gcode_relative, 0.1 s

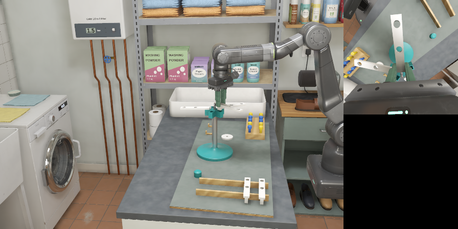R 580 -8 266, 0 0 -100, 67 75 0, 21. Base. Camera 544 1570 819, 15 -92 -36, -99 -14 -4

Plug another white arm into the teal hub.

G91 G1 X0.3 Y0.2 Z-1.9 A0.0 B0.0 C0.0 S0.0
